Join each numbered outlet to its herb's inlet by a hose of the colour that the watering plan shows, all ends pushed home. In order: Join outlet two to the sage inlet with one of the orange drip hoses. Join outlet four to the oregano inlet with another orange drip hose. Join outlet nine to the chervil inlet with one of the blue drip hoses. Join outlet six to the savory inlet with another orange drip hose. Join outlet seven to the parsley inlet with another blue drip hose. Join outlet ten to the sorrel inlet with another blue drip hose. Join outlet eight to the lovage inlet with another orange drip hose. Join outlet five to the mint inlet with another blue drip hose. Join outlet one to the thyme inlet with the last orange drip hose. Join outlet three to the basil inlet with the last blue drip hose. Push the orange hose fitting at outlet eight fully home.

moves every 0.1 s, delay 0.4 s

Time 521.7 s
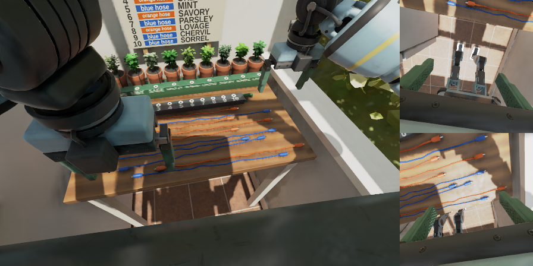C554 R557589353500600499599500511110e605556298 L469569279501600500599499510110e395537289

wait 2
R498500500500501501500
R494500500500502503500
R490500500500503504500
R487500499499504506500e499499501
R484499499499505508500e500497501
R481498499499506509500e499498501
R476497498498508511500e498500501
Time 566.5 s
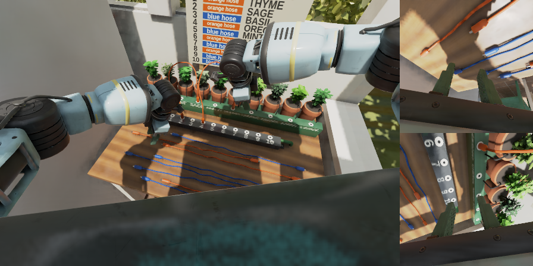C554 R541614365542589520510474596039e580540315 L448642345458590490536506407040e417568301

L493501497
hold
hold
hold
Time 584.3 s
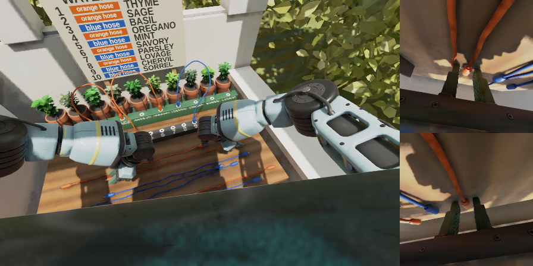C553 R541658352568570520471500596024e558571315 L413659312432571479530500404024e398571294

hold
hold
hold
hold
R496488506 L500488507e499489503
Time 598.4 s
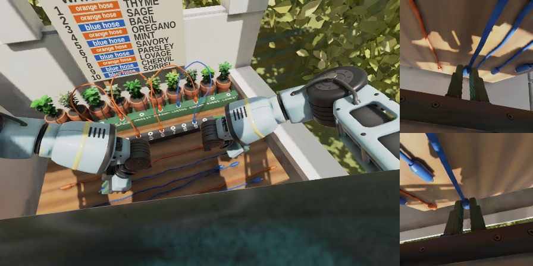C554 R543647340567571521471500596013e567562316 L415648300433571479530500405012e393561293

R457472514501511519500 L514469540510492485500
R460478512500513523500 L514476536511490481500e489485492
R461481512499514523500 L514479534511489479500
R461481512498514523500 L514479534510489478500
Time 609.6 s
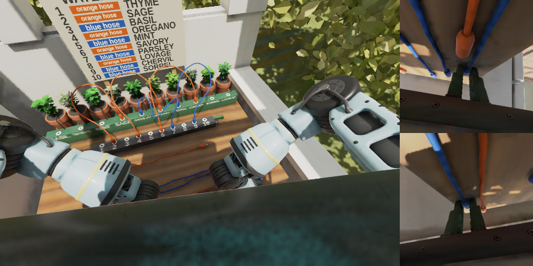C553 R551658309569570519473501596012e568569315 L422659272432570480527500404012e399572294

R489448530500500500500e505462500 L506450526500500500500e496463501
R486456538502503503500e504468499 L514458534501499499500e504469504
R483463544504507508500 L523466540502498497500
R483472543505511513500 L530475544505496493500
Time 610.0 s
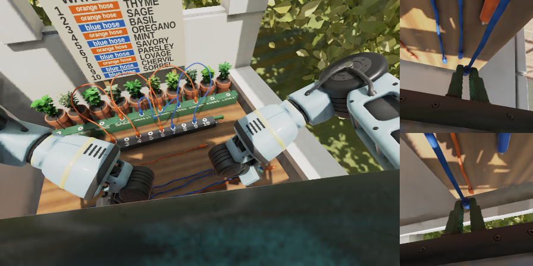C554 R549641314568571520473500596012e571555317 L421643277432571481527500404012e395559294

R484479540507514517500 L533481546508494489500
R485483537507516518500 L535485546509492484500
R485483536506517518500 L536485546510491481500
R485483536505517518500e505496498 L535485547510490480500
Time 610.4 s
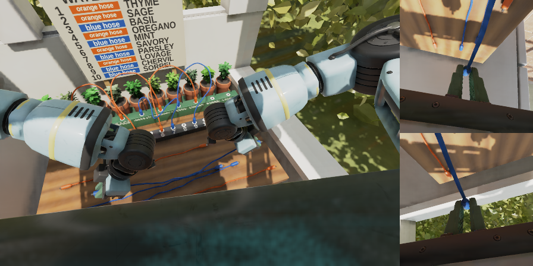C554 R543622330565574518478496597012e574541316 L427624291434573481529501404012e396546296

R485484537505518518500e501497499 L535485547509489480500
R485483538505519517500e498499500 L535485547508488480500
R485484537504519516500e495502502 L536486547507488480500
R484485537505519516500e492503503 L536486548507487480500
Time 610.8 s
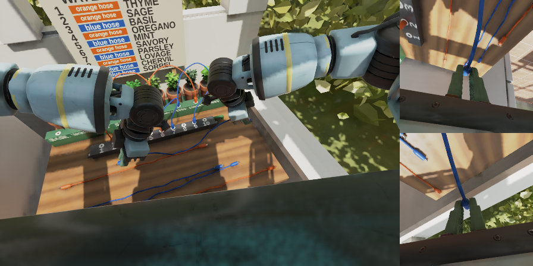C554 R537613347547587512504484599012e578539315 L442616311453587484540505408012e398542297

R484486537505520515500e490504502 L536486548508486480500
R485488537507520515500e488503502 L536485548509486481500
R485494537508519514500e488505503 L536487547510485482500
R486499537509519514500e489507503 L537491546511485484500
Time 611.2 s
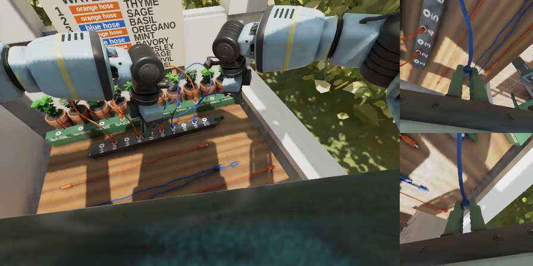C554 R531606363527596508536482592012e577538315 L458609331483598489556500417012e401542298

R485505535510519514500 L537498545512485485500
R486507534512519514500 L538507543514485485500e519512504
R487514532512518514500 L537520537514485485500e518518504
R488520530512517515500 L535533531514486487500e515526503
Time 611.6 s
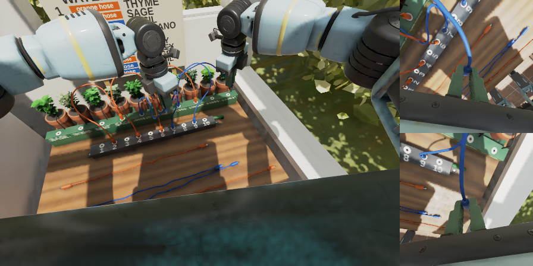C554 R524601379508599513565485575012e572540316 L473602351513599500571491430012e408544300

R489526528513516514500 L531544526515487489500e514531501
R491534525517514513500 L524551520518491493500e513530499
R492538520520510513500 L518552515521495498500e513528497
R494546513519505511500 L512553508520498502500
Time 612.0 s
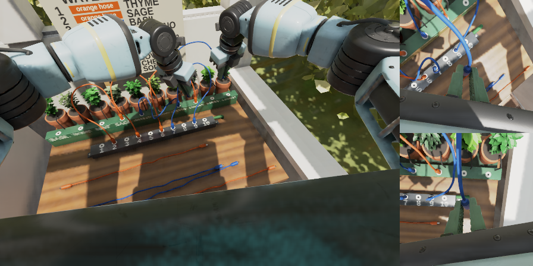C554 R519604394494596528585490551012e568545317 L490605369532592522582484445012e417549303

R495548508517502508500 L509550503517500504500
R495541504512500505500 L505540502511500504500
R496532501507499502500 L503531500506500502500
R498518500 L501517500
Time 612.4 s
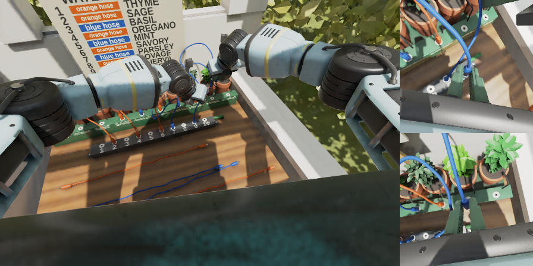C554 R515618406484584552595499531012e569555317 L501625378537580548588488453012e424562303

R499507499
L500501499
hold
hold
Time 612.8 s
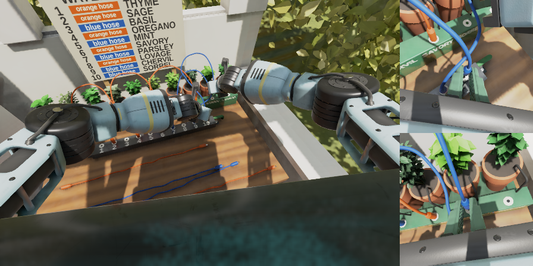C554 R514635408479572567596501529012e569567315 L503642379533572561588500453012e429573300

hold
hold
hold
hold
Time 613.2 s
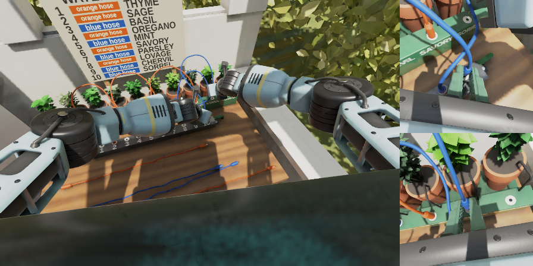C554 R514636408479571567596500530012e569568315 L503643379533571562588500452012e429575300

R500502500 L500502500
R500504500501500499500 L500505499
R500506500 L500506499
R500505500 L500505500501500499500
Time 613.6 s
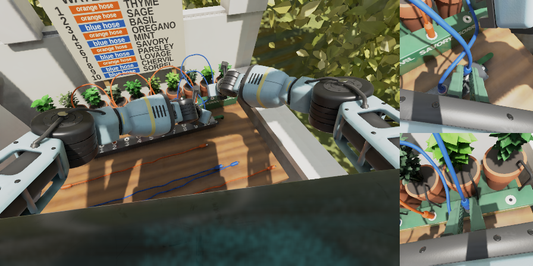C554 R514636408479571567596500530012e569568315 L504643379534571562588500452012e429575300

R500505500 L500505500
R500505500 L500506499500500500500
R500506500 L501506500
R499506500 L501506500
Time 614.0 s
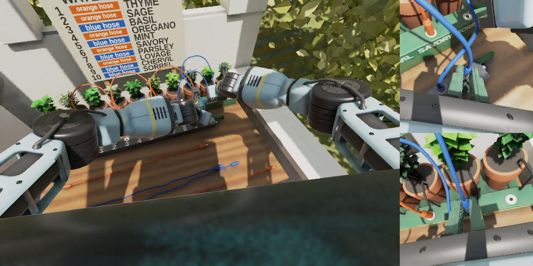C554 R514638408480571567595499530012e568569315 L503645379533571562588500452012e430576300

R499506499 L500506500
R500507500 L500507500
R500508500 L500508500
R500509500 L500510500
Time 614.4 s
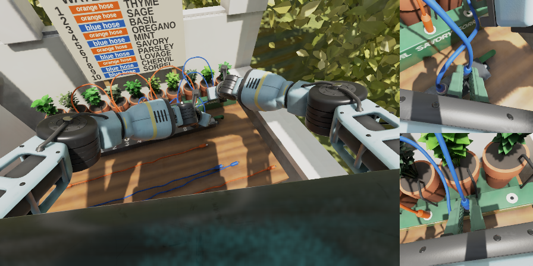C554 R514640408480571568596499530012e567571314 L504647379534571562588499452012e431577299

R500510500 L500511500
R500511500 L500511500
R500509500
R500507500
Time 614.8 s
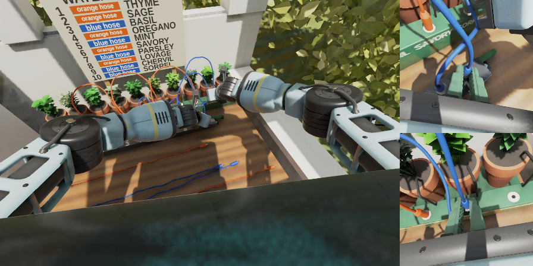C553 R514642409480570568595499530012e566572315 L504649379534570563588500452012e431579299

R500505500e499497502 L500506500
R500503500 L500504500e501496503
R500501500 L500502500
R500499500 L500500500
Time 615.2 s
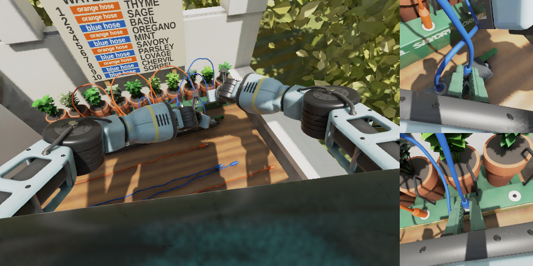C553 R514643409480570568596499530012e566573315 L504650380534570563588500452012e432580299

hold
hold
hold
hold
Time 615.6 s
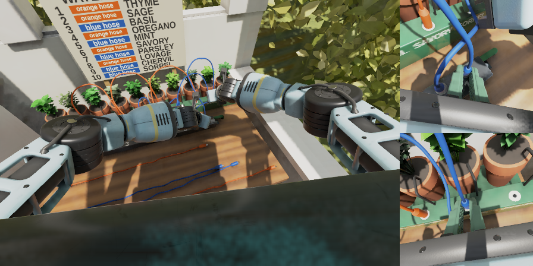C553 R514642408480570568596499530012e566571314 L504649379534570562588499452012e431578299

R500498500500500500514 L500500500500500500514
hold
L500500499
hold
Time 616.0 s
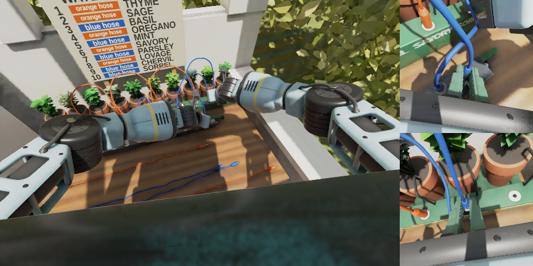C554 R514642408480571567595499530012e566571314 L504649378534571562588500452012e431578299

R501500497 L499500498
R503488490 L495493492
R506474484 L491486483499500501500
R507457483500499499500 L485483472497501503500
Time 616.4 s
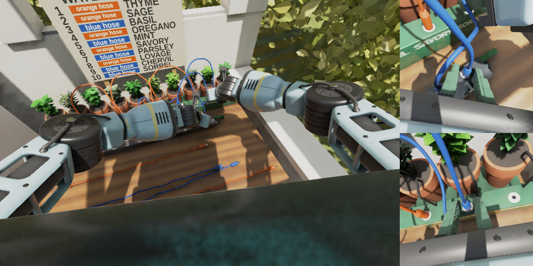C554 R514641408480571568595499530026e566571315 L504649379534571562588500452026e431578299

R507448485498497496500e526464500 L482485466495503506500
R505446490495492490500e512456502 L482488468491505510500
R504449494492488485500e499456503 L485493472487507513500
R504455496490486482500 L487497475486508515500
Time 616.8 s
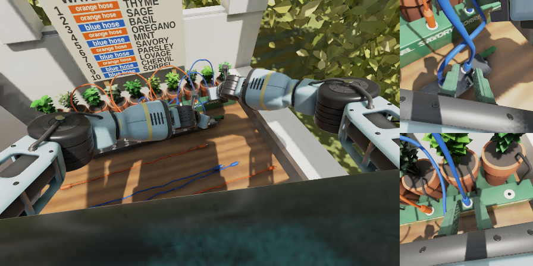C554 R515636404480571568596499530026e574567314 L502646375533571562588500452026e425576299

R505460495489485481514 L487498477486508516514
R508464491489484480500 L487498477486508516500
R513468486490484480500 L487498477486508516500e510483505
R520479480490485481500 L487499477486507516500e512486504
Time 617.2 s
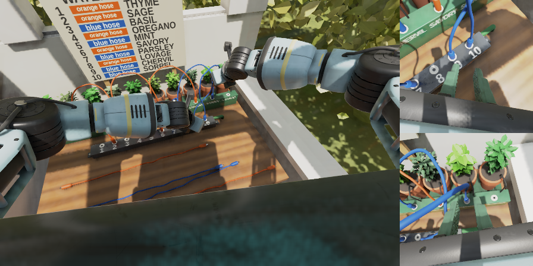C554 R517613400483577561591489539026e580550315 L494640362527582551584506446026e416566301

R526492476490486481500 L486500478486507516500e513490503
R528502475490486480500 L486500479486508516500e514493503
R524510476491486482500 L487501481487507514500e513496502
R514508486494492489500 L492501489492504508500
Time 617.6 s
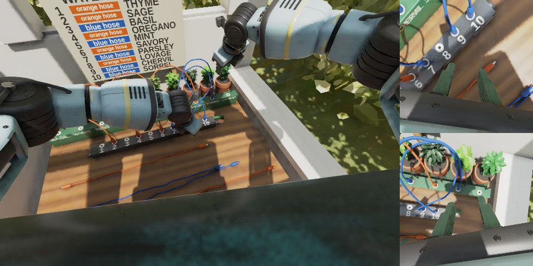C554 R521597396494589545574473562040e577539315 L488639352511594532575513435040e418558302

R505503496 L497500497497501503500
hold
R500501500
hold
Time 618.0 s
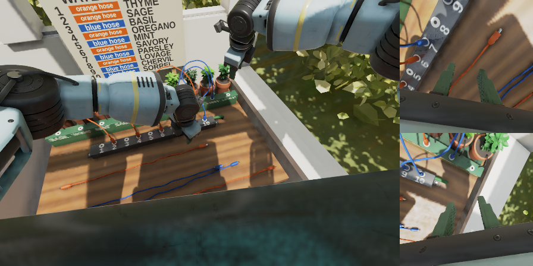C554 R531596385511594532550467580040e579534314 L482639343491599513564516425040e423554303

hold
hold
R500500500
hold
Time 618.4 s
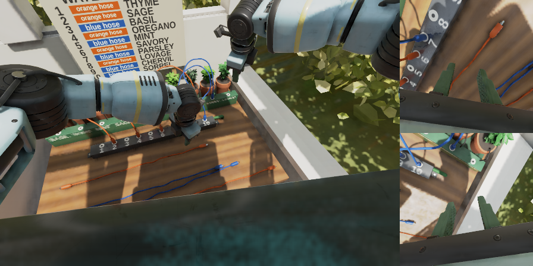C554 R533597384514594531547467581040e579534314 L481639343489599511562516423040e424554304

hold
hold
B495502500
B483507500
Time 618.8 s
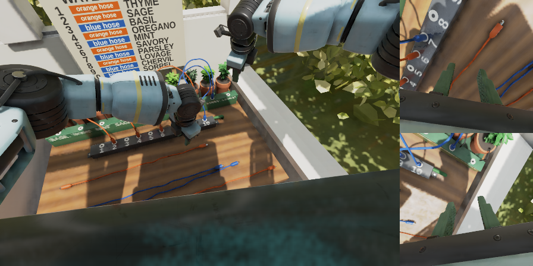C554 R533597384514594531548467581040e579534314 L481639343489599511563516424040e424554304

B469513500
B459517501
L499497495 B458517501
R500499499 B466514501
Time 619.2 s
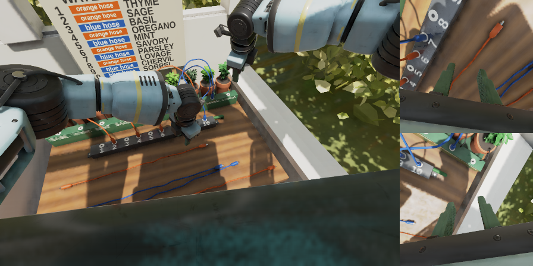C554 R533597384514594531548467581040e579534313 L481639342489599511563515424040e424554303

B482508500
hold
hold
hold
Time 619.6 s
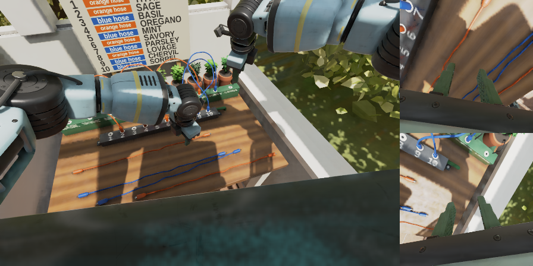C553 R533596384514594531548466581040e580534315 L481639343489599511563516424040e425554305

hold
hold
hold
hold
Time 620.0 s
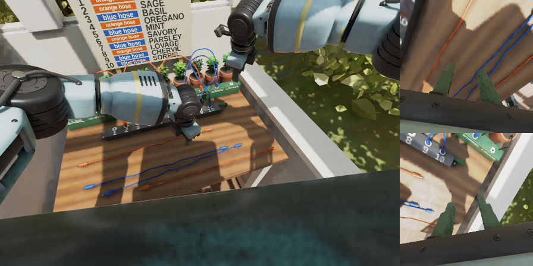C554 R533597384514594531548467581040e579534313 L481639342489599511563516424040e424554303

hold
hold
R502501497499499499500 L499500498499501501500
R511509488496494492500 L494501490495503506500
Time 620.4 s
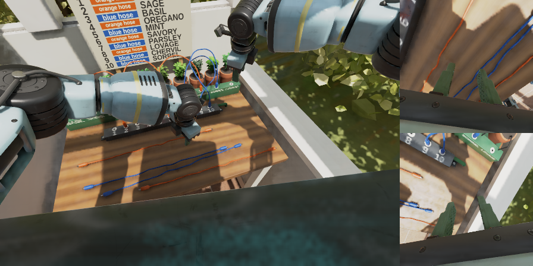C553 R533597384514594531548466581040e580534314 L481639343489599511563516424040e424554304

R521518478493488485500 L488501482490506512500
R525522475491485481500 L485502480487508515500
R525523476490485481500 L485502480487508516500
R523525477489485481500 L484504480487508516500
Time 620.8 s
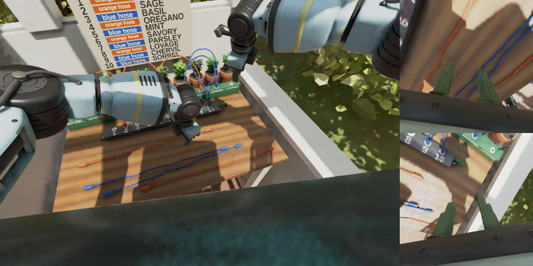C554 R533597384514594530547467582040e580534314 L481639342488599510562516423040e424554304

R522527478490486480500e494504502 L484504481487507515500
R521527479490486480500 L484504481487507515500
R521527480490485481500 L484504481487507516500
R522529479490485481500 L482505478486507516500
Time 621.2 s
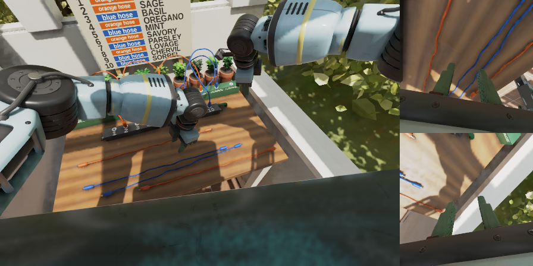C554 R542606374532592523521469593040e582535313 L475640334469595497550514415040e430555304

R524530477491486482500e500521502 L479505475487507515500e508507499
R527535474492489485500e508525500 L473506468492505510500e491501501
R531540470494492489500e518531496 L469507464496503505500e475498501
R531540470497495494500e523529493 L470507466498501502500e471497500
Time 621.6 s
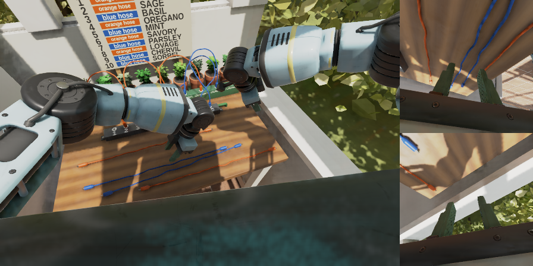C554 R552618364553583519493483598040e579538315 L468642326447583485538507408040e437559303

R528538471e525528490 L474507470
R524531477e524525489 L480505476
R518523483 L485504482
R509512491 L492503490
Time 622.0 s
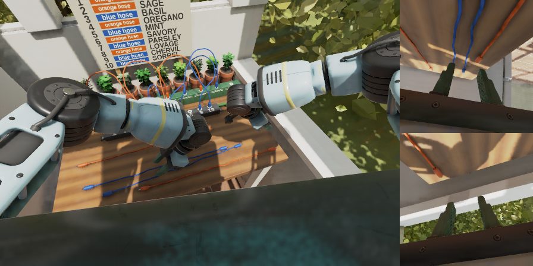C554 R563632353567572519473499596040e583548314 L456645313433571479530500405040e434560303

R502504497 L497501497
R500500500
R501500500500501500500
R500501500500501500484 L500501500500500500484
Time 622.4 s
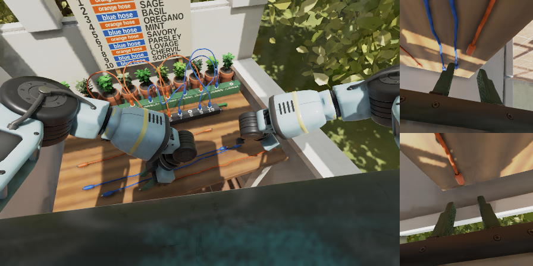C554 R574646342568571520472500596040e592558310 L447647302433571479529500404040e424560303

R499508501500500500500 L499508500
R499516502500499500500 L499516501
R499520501 L500519501
R499519501e497516498 L500518501
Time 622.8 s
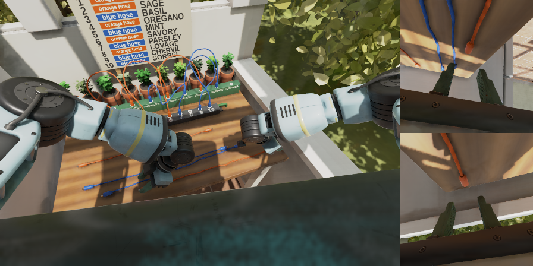C554 R574647341568571520472500596040e592559310 L446647302433571479530500405040e424560303

R499516500e500516497 L499516500
R500512500e501513497 L499512500
R500508500 L500508500
R500505500 L501505500
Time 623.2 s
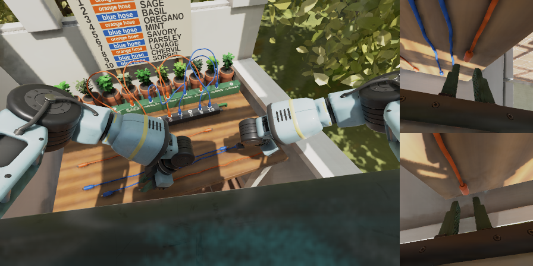C554 R574653342568571520472500596024e590563310 L446653302433571479530500405024e425564302

hold
L500502500
hold
R500502500500500501476 L500502500500500500476
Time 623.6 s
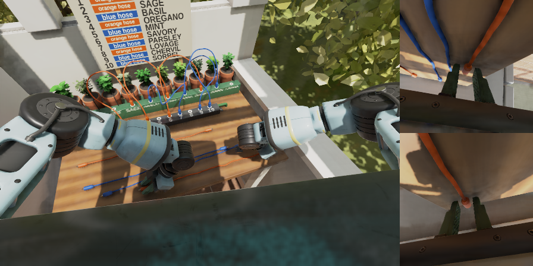C554 R574658342568571520472500596024e590568309 L446658302433571479530500405024e426568302

hold
hold
hold
hold
hold
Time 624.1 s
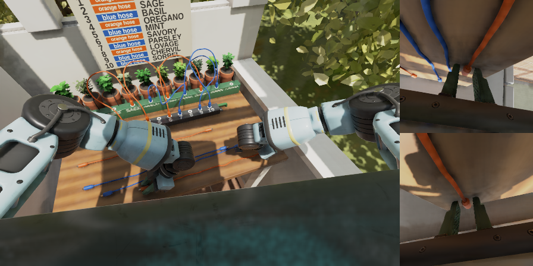C553 R574658342568570520472500596023e590569309 L446658302432570479530500405024e427568302

hold
hold
R497488507 L500490506
R494472513 L502478511
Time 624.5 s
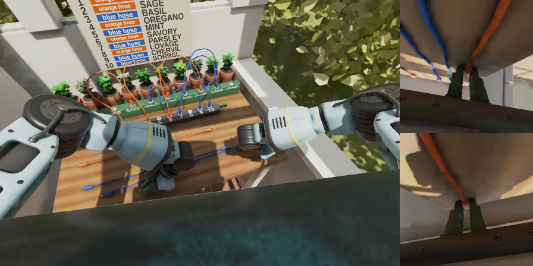C553 R574658342568571520472500596012e590569309 L446658302432570479530500405012e427568302

R492455517 L504465516e498473504
R490448519501501500500 L505459516500500500500e498470504
R490448523504506505500 L507454520501499499500e496468503
R491454524508512510500 L507455523502498497500e495469501
R494463524510516513500 L511458527506496493500
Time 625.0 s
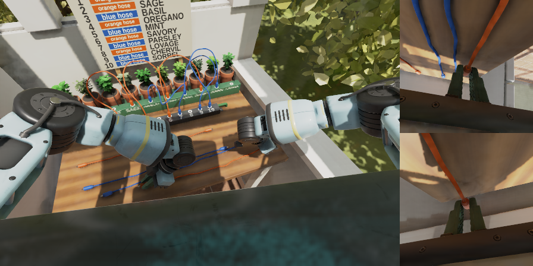C554 R572650345567571520472499596012e591565309 L447652304432571479530500404012e426565302

R495472522510518514500 L514463530509494488500
R497478522510519515500 L516470533510492485500
R497478524510519515500 L518474536510491483500
R497480525509519515500 L520479537509490483500
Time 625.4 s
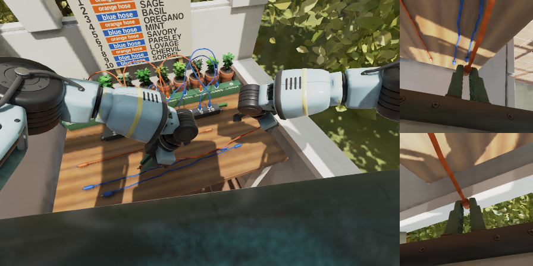C554 R568629355562576519484489598012e593554310 L450633314436574480532502405012e424552304

R497481526508520514500 L521481538508489483500e496493499
R497482527508521514500 L521482539508488482500e499495500
R497482528508521513500 L522482539508488482500
R497481528509521512500 L522482539508488483500
